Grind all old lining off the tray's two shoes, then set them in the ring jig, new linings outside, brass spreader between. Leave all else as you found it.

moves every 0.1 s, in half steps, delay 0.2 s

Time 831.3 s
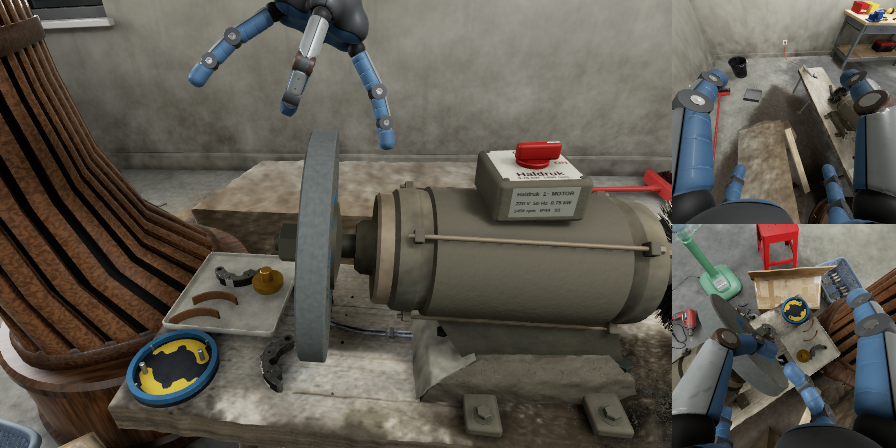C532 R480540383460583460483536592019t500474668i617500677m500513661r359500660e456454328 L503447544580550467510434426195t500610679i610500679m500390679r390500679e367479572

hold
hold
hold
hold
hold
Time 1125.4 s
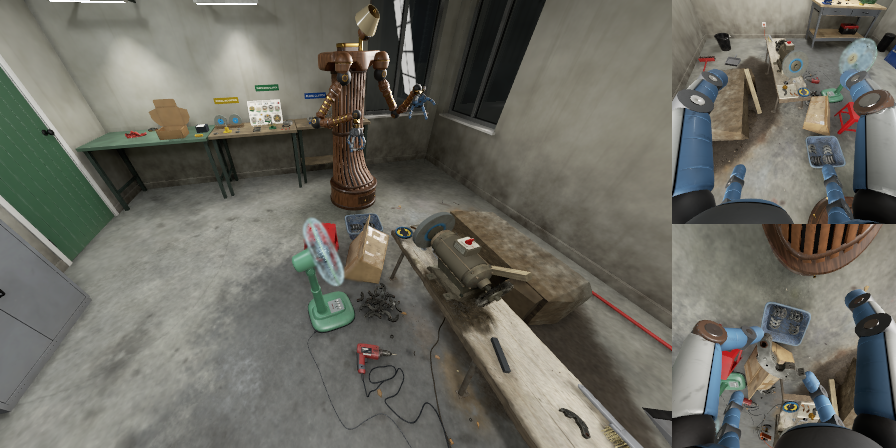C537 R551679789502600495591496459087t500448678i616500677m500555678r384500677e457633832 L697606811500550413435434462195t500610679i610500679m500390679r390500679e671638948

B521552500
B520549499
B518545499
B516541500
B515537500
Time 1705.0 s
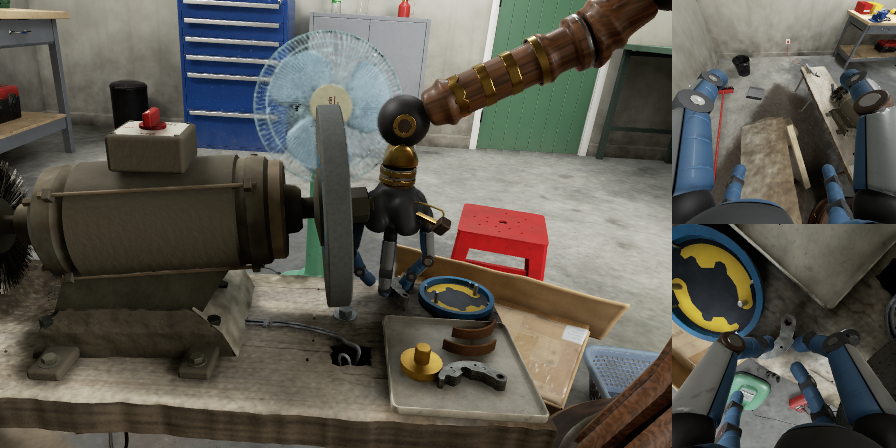C523 R529608447500600500401500517040t500469681i529500678m500529679r384500677e614479434 L521435240416550522480434572195t500610679i610500679m500390679r390500679e659467231

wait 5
Ri497500500
hold
hold
Ri497501500
hold
Ri497500500
Ri499500500
Rt500501500i500500501
Rt500501500
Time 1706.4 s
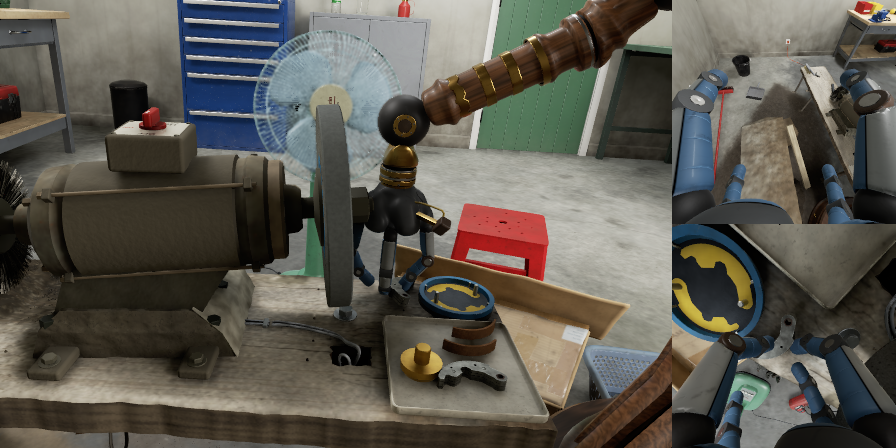C523 R529608447500600500401500517040t500469681i524500678m500530679r384500677e614479434 L521435240416550522480434572195t500610679i610500679m500390679r390500679e659467231

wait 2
Ri497499500m500503500
Rt500500499
hold
Ri497500500m500503500
Rt500501500
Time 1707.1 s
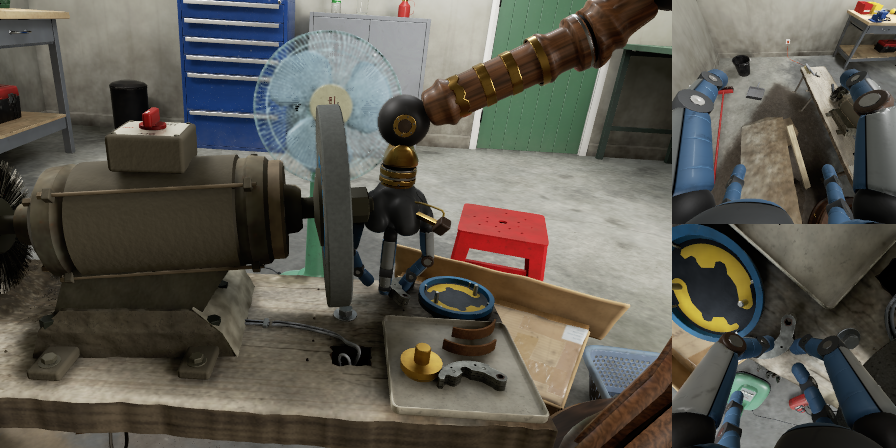C523 R529608447500600500401500517043t500469681i523500679m500532679r384500677e614479434 L521435240416550522480434572195t500610679i610500679m500390679r390500679e659467231

Ri497500500m500503499
Rt500501500
Rm500503500
Rm500504500
Ri500499499
Ri501499500m500504501
Ri502499500m500504501
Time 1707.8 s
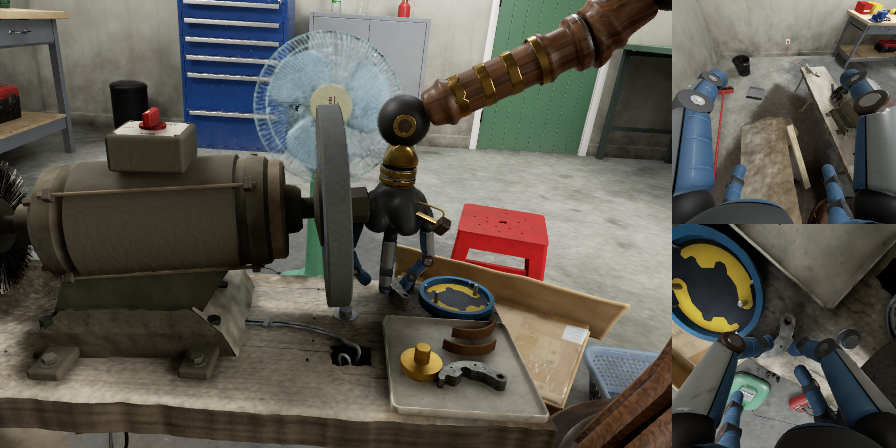C523 R529608447500600500401500517049t500468681i520500679m500537678r384500677e614479434 L521435240416550522480434572195t500610679i610500679m500390679r390500679e659467231

Ri497499500m500504501
Ri497499500
hold
Ri497499500
Rm500502500
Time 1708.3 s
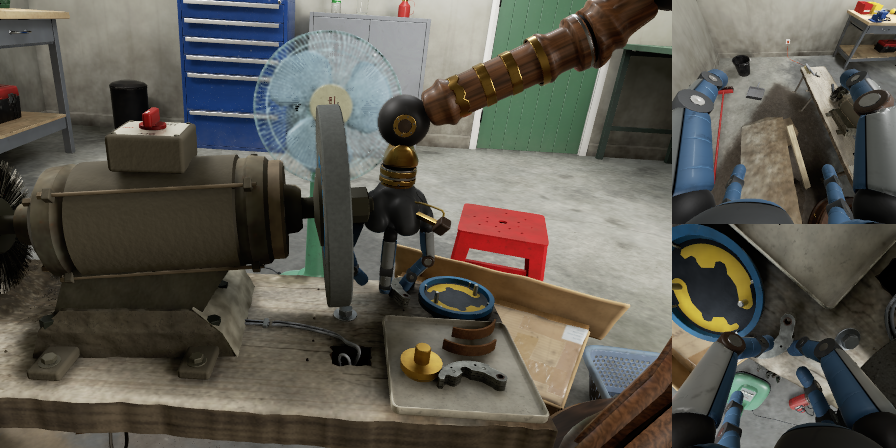C523 R529608447500600500401500517054t500468681i518500679m500542679r384500677e614479434 L521435240416550522480434572195t500610679i610500679m500390679r390500679e659467231

Ri497499500
Rm500503499
Ri497499499
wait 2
Ri497500500m500500501
Rm500499501
Rm500498501
Ri497499500m500499501
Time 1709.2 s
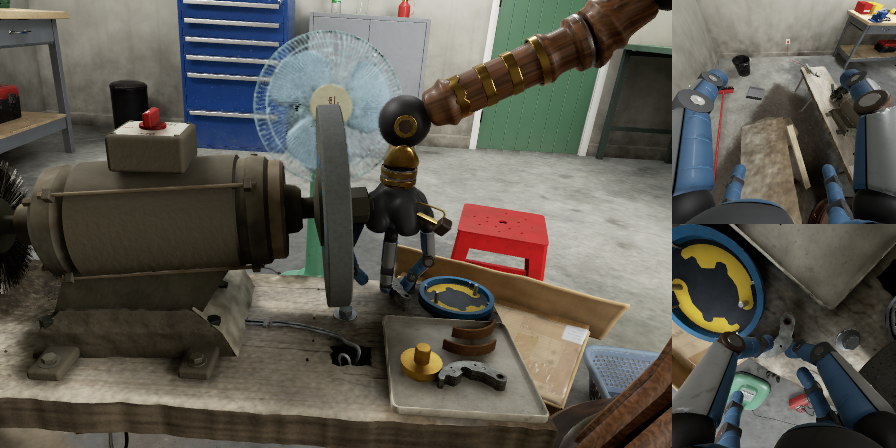C523 R530608447499600500401499516054t500468681i514500680m500542679r384500677e615479434 L521435240416550522480434572195t500610679i610500679m500390679r390500679e659467231

hold
Ri497499500m500501500
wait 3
Rt500507498i503500500m500502500
Rt500504499m500503500
hold
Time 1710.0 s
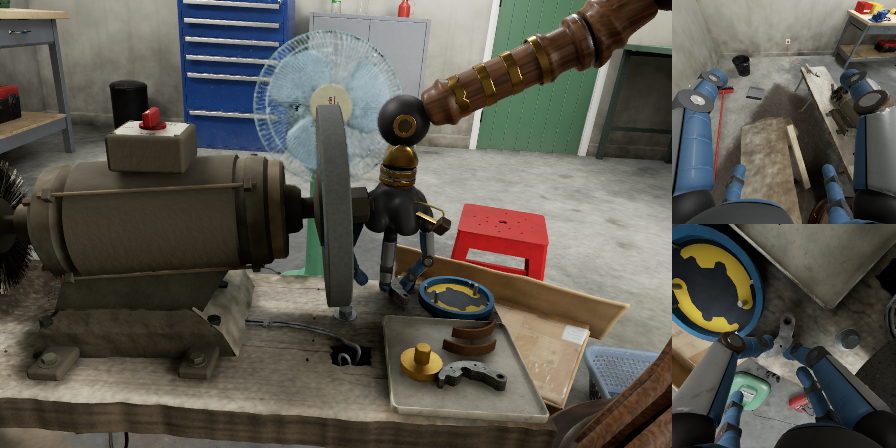C523 R529608447500600500401500517053t500468681i510500680m500541679r384500677e614479434 L521435240416550522480434572195t500610679i610500679m500390679r390500679e659467231

Ri503498500
Ri503496500
hold
Ri503496500
hold
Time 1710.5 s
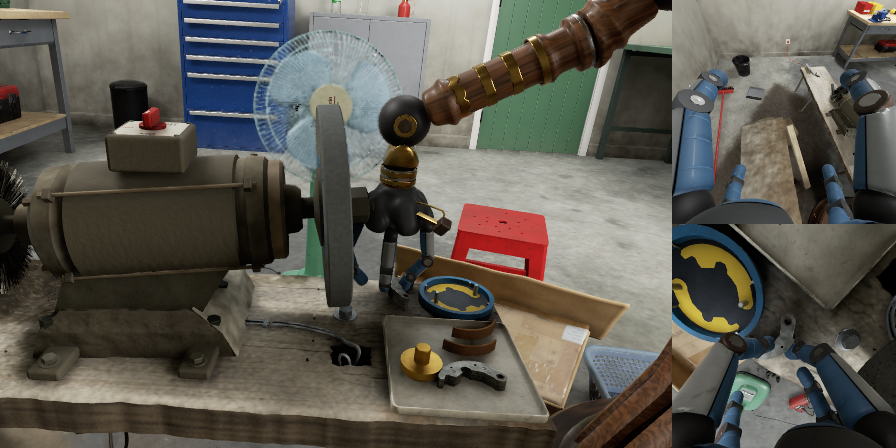C523 R530608447500600500401500516052t500470681i514501679m500542679r384500677e615479434 L521435240416550522480434572195t500610679i610500679m500390679r390500679e659467231

hold
Rt500507498i503500500m500501500
hold
Rt500504499i503501500
Ri503498500
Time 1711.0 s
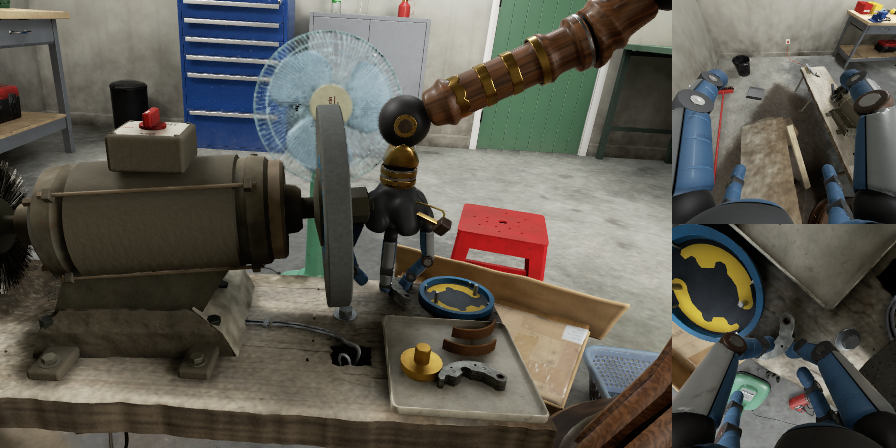C523 R530608447500600500401500516050t500472681i516502678m500542679r384500677e615479434 L521435240416550522480434572195t500610679i610500679m500390679r390500679e659467231

Ri503496500
hold
hold
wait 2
Rt500506498i503500500m500501500
hold
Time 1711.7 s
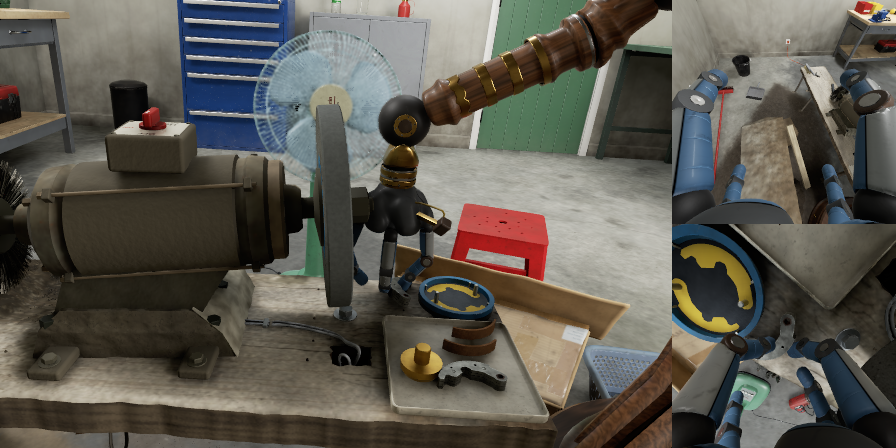C523 R530608447500600500401500517050t500472681i518501678m500542679r384500677e615479434 L521435240416550522480434572195t500610679i610500679m500390679r390500679e659467231

hold
Rt500503499i503498500m500502501
Rt500502499i503496501m500503501
Ri504496501
hold
hold
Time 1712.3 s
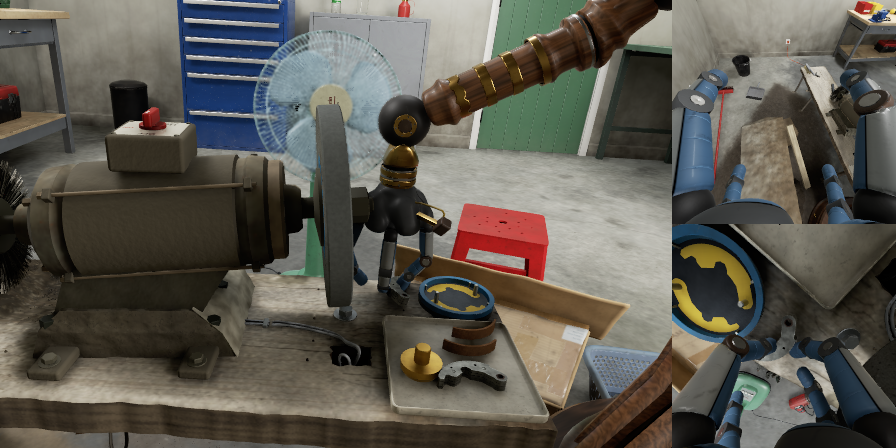C523 R530608447500600500401500517049t500473681i521503677m500543679r384500677e614479434 L521435240416550522480434572195t500610679i610500679m500390679r390500679e659467231

hold
Rt500504499i497496500m500499499
hold
Rm500500499
Ri497496500
Rm500503500
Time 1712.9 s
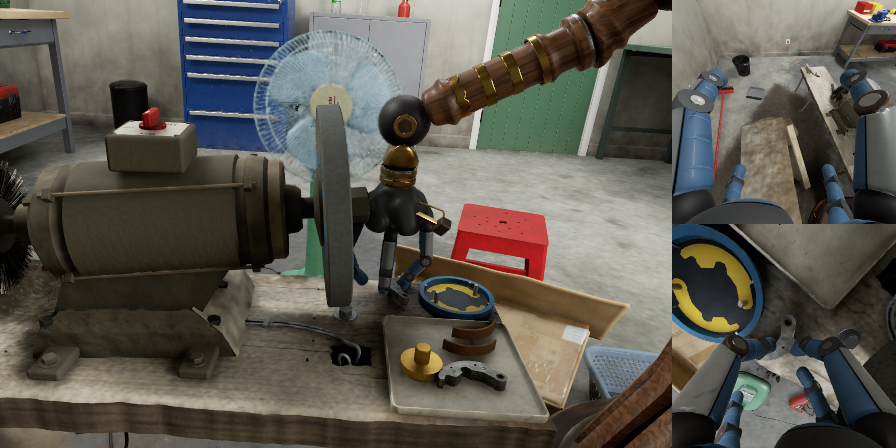C523 R530608447500600500401500517048t500473681i522502678m500541678r384500677e614479434 L521435240416550522480434572195t500610679i610500679m500390679r390500679e659467231

Rt500503499m500505501
hold
hold
hold
R500498500488500500500e494496513
R501496502478500503500
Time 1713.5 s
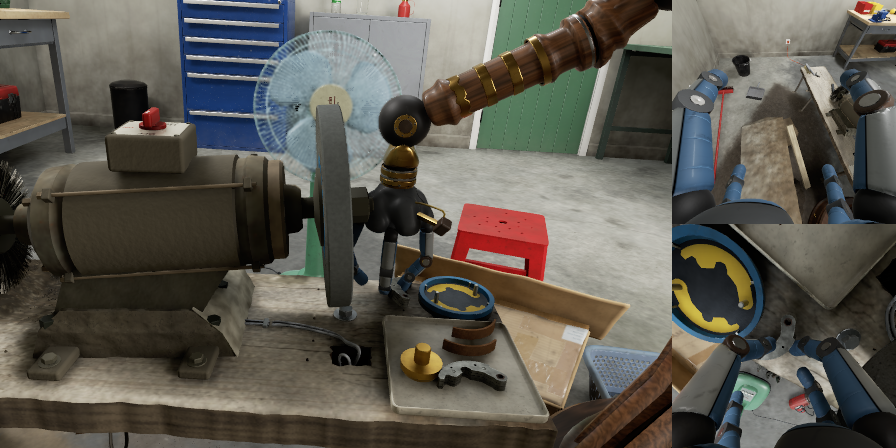C523 R530608447500600500401500517050t500472682i522501679m500542679r384500677e615479434 L521435240416550522480434572195t500610679i610500679m500390679r390500679e659467231

R502496503473500503500i497498500m500499500
R502498503473500503500i497497500m500497500
R501498502482500502500i497496500m500497500
Rm500499500
Rt500502499i497496500
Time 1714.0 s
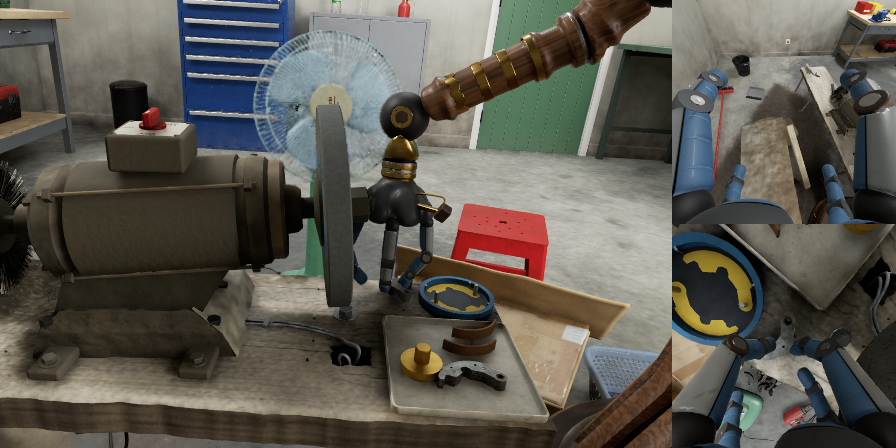C523 R530607447497598480401500516050t500472682i522501680m500542679r384500677e613478437 L521435240416550522480434572195t500610679i610500679m500390679r390500679e659467231

hold
hold
hold
R501502497
R501504497
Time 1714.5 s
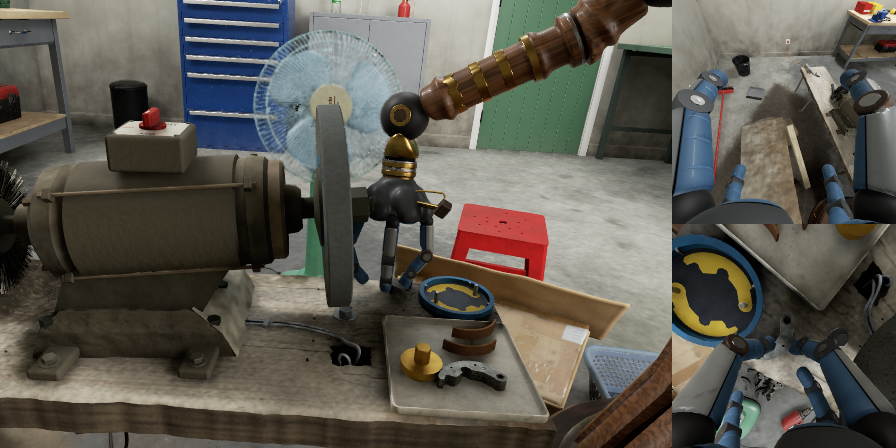C523 R530607447497598479401500516051t500471682i521501681m500542679r384500677e613478437 L521435240416550522480434572195t500610679i610500679m500390679r390500679e659467231

R501504497
R500504500
R500506500
R501506497
R499506496
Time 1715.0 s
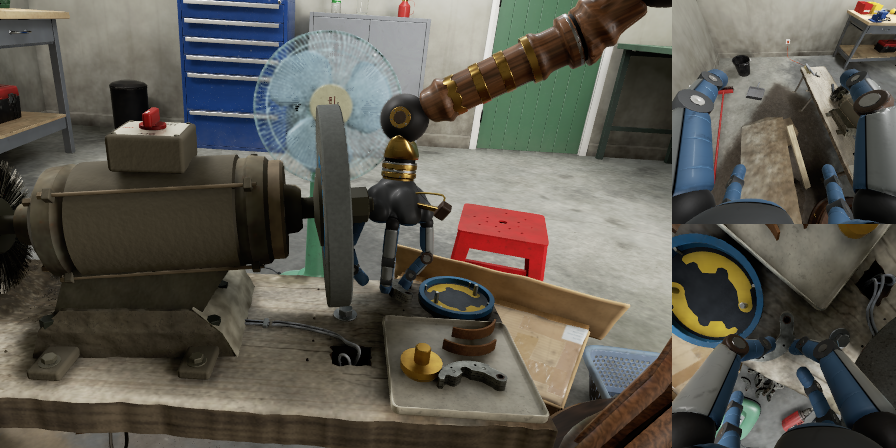C523 R530608447497598479401500517050t500472682i521501681m500542679r384500677e612478437 L521435240416550522480434572195t500610679i610500679m500390679r390500679e659467231

R499506498
R499506498
R502506499
R502506499
hold
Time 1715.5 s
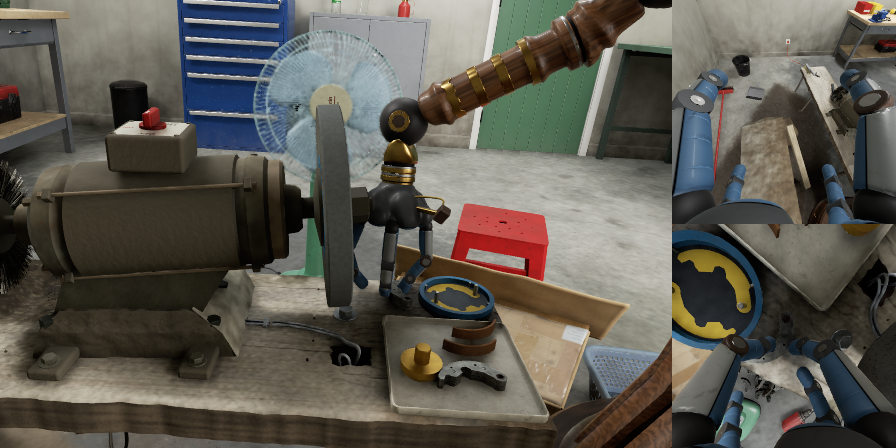C523 R530610447497598479401501517050t500472682i521501681m500542679r384500677e611478436 L521435240416550522480434572195t500610679i610500679m500390679r390500679e659467231

R499504498
R499506498
R499506498
hold
hold
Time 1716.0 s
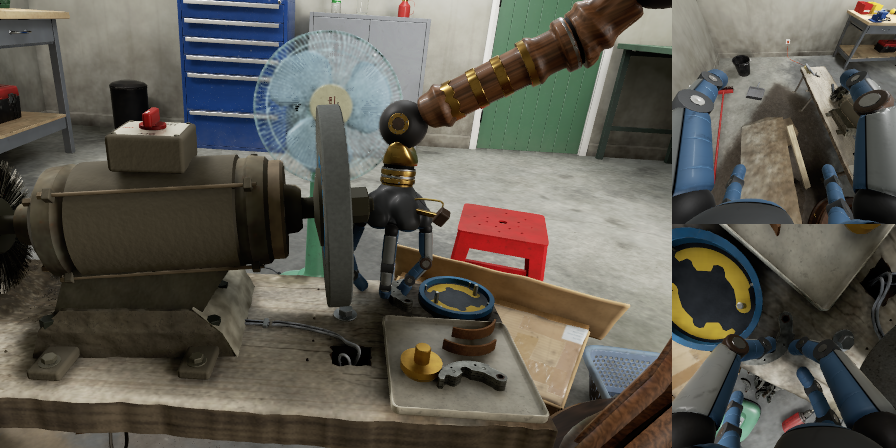C523 R530611447497598479401501517050t500472682i521501681m500542679r384500677e610478436 L521435240416550522480434572195t500610679i610500679m500390679r390500679e659467231

Rt500501500i503500500
Rt500501500
Rt500501500
Rt500500499i503499500
Ri503498500
Rt500501500
Rt500500501i503497500
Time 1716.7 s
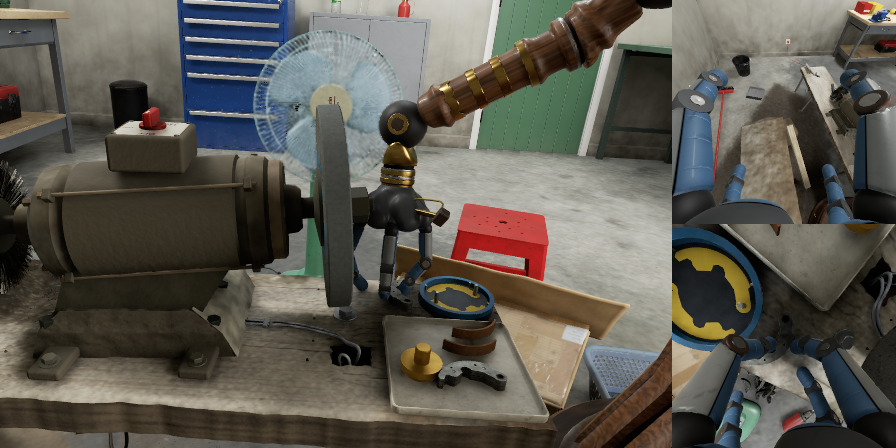C523 R530611447497598479401501517050t500472681i524501681m500542679r384500677e610479436 L521435240416550522480434572195t500610679i610500679m500390679r390500679e659467231

Ri503498500
hold
Ri503499500
Ri503500500
Ri503501500
R502504499503500501500i503502500
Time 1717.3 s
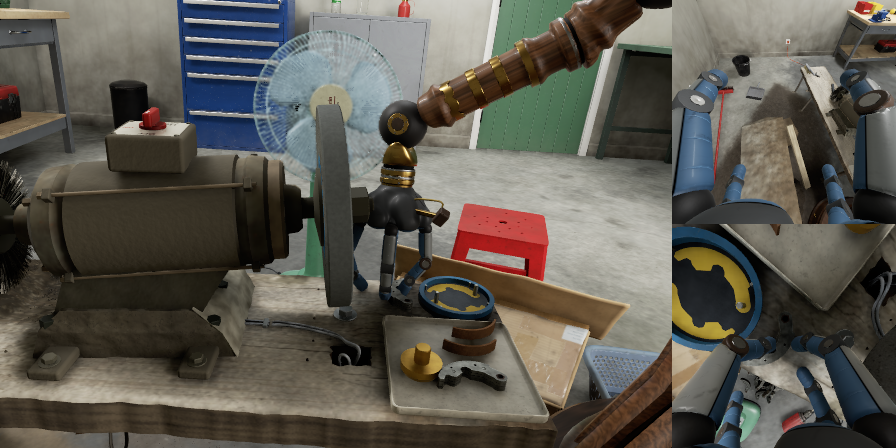C523 R530611447497598479401501517050t500472682i529500681m500542679r384500677e610479436 L521435240416550522480434572195t500610679i610500679m500390679r390500679e659467231

R502504496512500500500i503501500
R502502496522500497500i504500500
R501502497518498498500t500499500i504500501
Ri505500501
Ri505500501
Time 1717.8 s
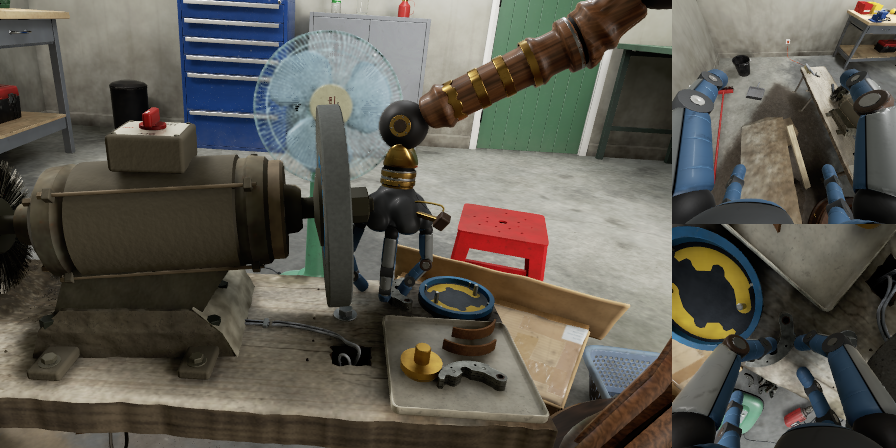C523 R530611447499599489401500517049t500473682i533501681m500542679r384500677e612479435 L521435240416550522480434572195t500610679i610500679m500390679r390500679e659467231

Ri504500501
R499500498t500497499i504500501
hold
Rt500497499
Rt500497499
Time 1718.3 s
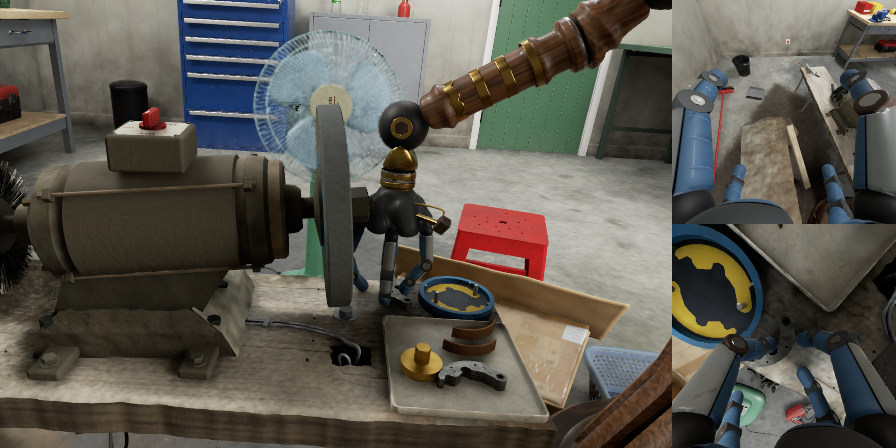C523 R530611447499599490401500516051t500471681i539501683m500542679r384500677e612479435 L521435240416550522480434572195t500610679i610500679m500390679r390500679e659467231

Rt500495500i501500500
Rt500495500i503500500
Rt500498500i503499500
Rt500501499
Rt500503499i503499499
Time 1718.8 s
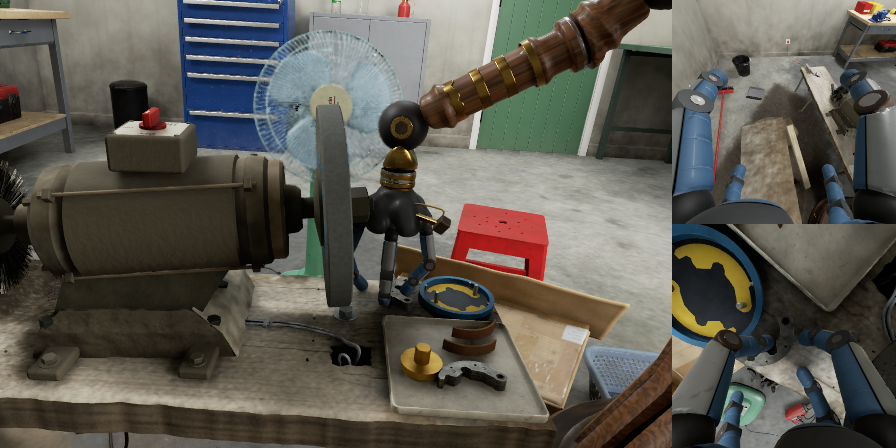C523 R530611447499599490401500516057t500465680i542501683m500542679r384500677e612479435 L521435240416550522480434572195t500610679i610500679m500390679r390500679e659467231

hold
Ri503500499
hold
Ri503500499
R502494499t500504500i565500497m500496500r470500480
R503472498t500505500i600500476m500490500
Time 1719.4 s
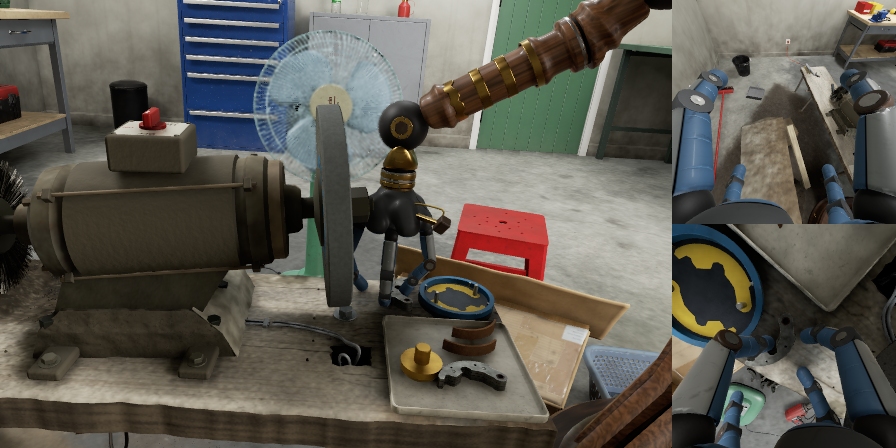C523 R530611447499599490401500516054t500468679i546500682m500542679r384500677e612479435 L521435240416550522480434572195t500610679i610500679m500390679r390500679e659467231

R511450495502502499500t500505500m500488500
R527436480506506498500t500504500m500488500
R545432466511512498500t500504499i514500489m500497499r498500498
R556432446512520497500t500501500i504500496m500499500r499500499
R556442432509530496500m500499500
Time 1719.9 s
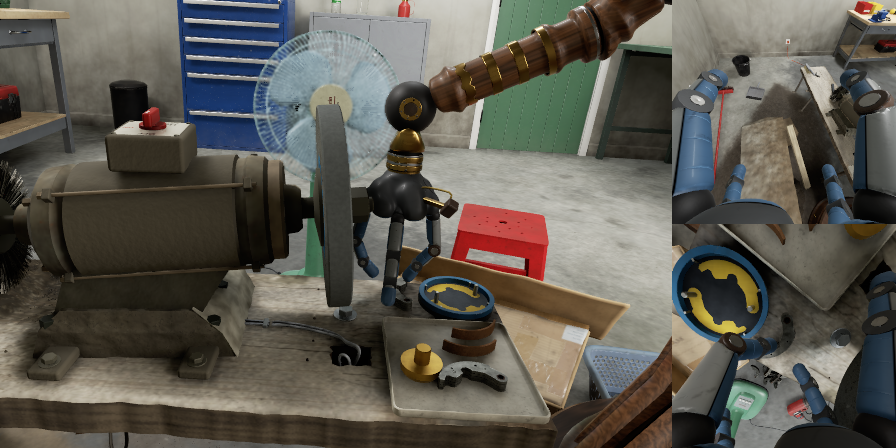C523 R534599445499600494402500519036t500474679i644500659m500530679r355500658e626475438 L521435240416550522480434572195t500610679i610500679m500390679r390500679e659467231

R547466419505546497500t500503499i499500500m500493498r501500501e554492474
R537488414501558497500t500499500i501500499m500499500r499500500
R527498410499560498500t500500499m500499500
R525502411499560498500t500498501m500500501
R525504411500560500500
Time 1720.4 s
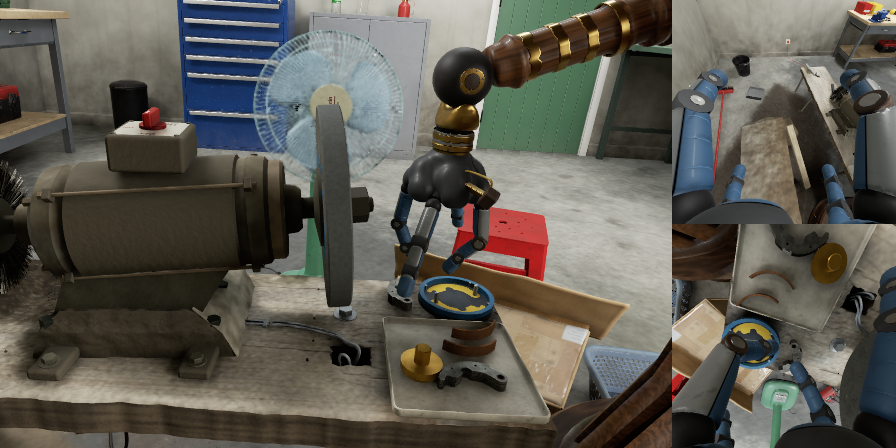C523 R547589425499600500417499556031t500475678i645500658m500527678r354500658e641473429 L521435240416550522480434572195t500610679i610500679m500390679r390500679e659467231

R523510411502560503500
R519524413506556508500m500499500
R515536418507552514500e519498456
R511540426510546519500e511498476
R508540432510540519500e503500486
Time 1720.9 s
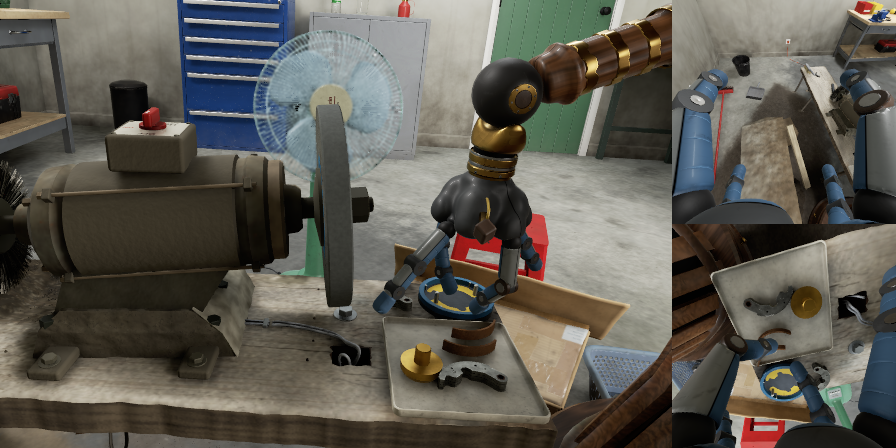C523 R553592402496600504459494591032t500474679i646500657m500526679r354500657e646474414 L521435240416550522479434572195t500610679i610500679m500390679r390500679e659467231

R505528456507524514500
R501510483502508506500
R501502497
hold
hold
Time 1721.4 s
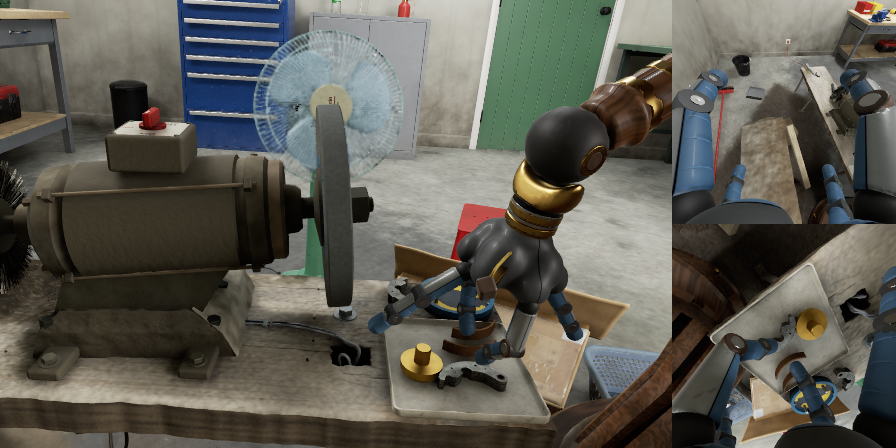C523 R554598391486598513484485597032t500474679i646500657m500526679r354500657e646475411 L521435240416550522480434572195t500610679i610500679m500390679r390500679e659467231

hold
R499502498
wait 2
R496524501500498500500
R492544503502496499500
R492546503
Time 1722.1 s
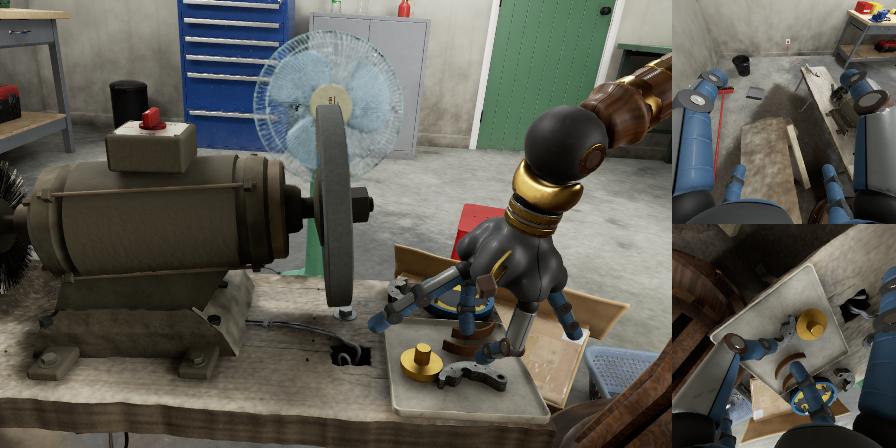C523 R553600391486598512483485597032t500474679i646500657m500526679r354500657e645475411 L521435240416550522480434572195t500610679i610500679m500390679r390500679e659467231

R496536501500498500500
R497530499
R499526498
R502516499
hold
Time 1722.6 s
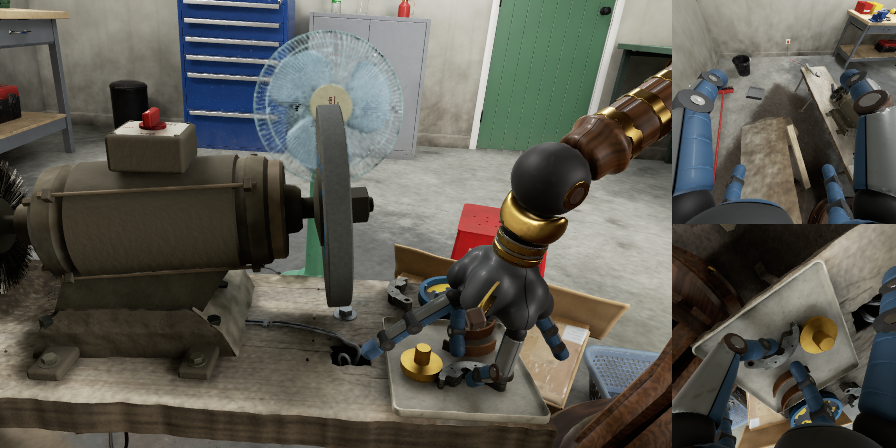C523 R552610392486598512481485597031t500476678i646500657m500526679r354500657e639477410 L521435240416550522480434572195t500610679i610500679m500390679r390500679e659467231

hold
Rt500504501m500494500
Rt500510501m500489500
Rt500501500m500498499
Rt500503498i497500503m500492496r502500502
Rt500504497i493500506m500489494r506500505
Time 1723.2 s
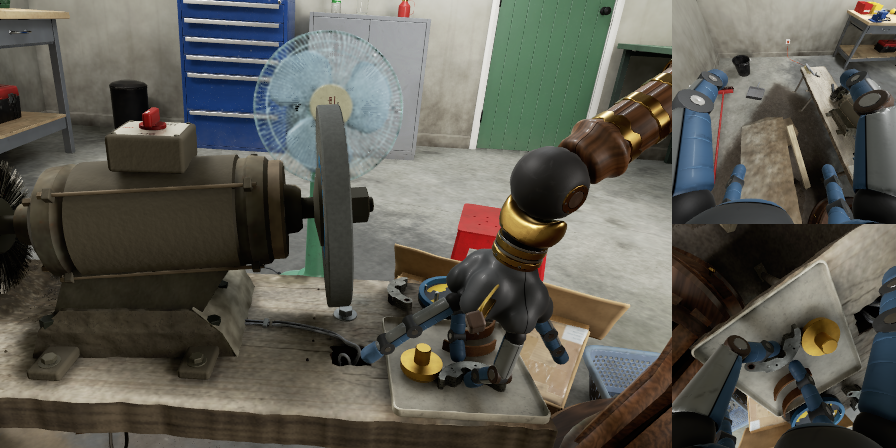C523 R552610392486598512481486597017t500483679i646500657m500520679r354500657e639477410 L521435240416550522480434572195t500610679i610500679m500390679r390500679e659467231

Rt500507497i493500506m500487494r508500507
R499502498i492500506r508500507
Ri492500506r508500506
Ri492500506r508500506
Rt500504498i492500505m500493496r508500505
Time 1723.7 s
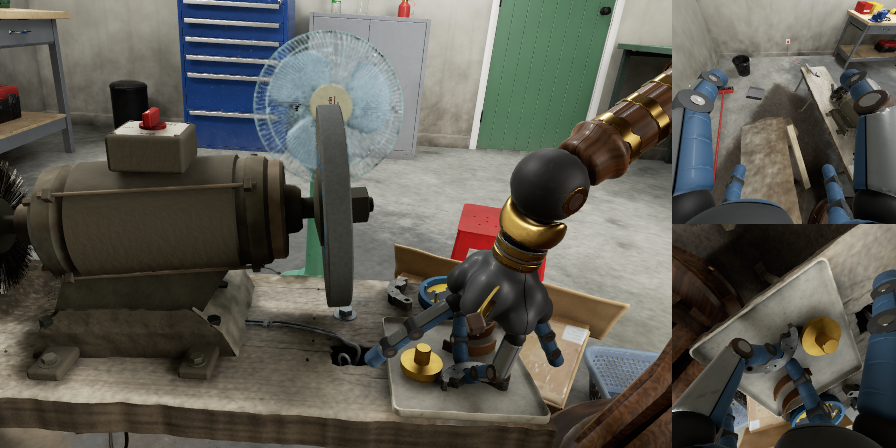C523 R552610392486598512481485597011t500485677i638500664m500515677r362500664e639478410 L521435240416550522480434572195t500610679i610500679m500390679r390500679e659467231

Rt500501500i492500505m500497499r508500505
Ri492500505m500498499r504500503
Ri493500504r503500502
Ri497500502r501500500
Rr496500497
